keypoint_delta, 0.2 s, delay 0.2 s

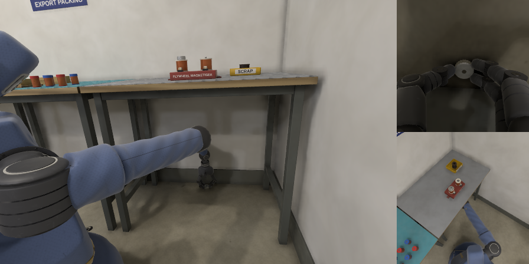R 21 821 1239, 3 99 13, -99 1 16, 28, tips 0 -25 176, 15 25 177, -15 25 177. Base. Camera 845, -2 31 95, 100 5 0

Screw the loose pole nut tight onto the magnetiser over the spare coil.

R499501493486499501515499497t500501499i500499500m500497499 B500500500
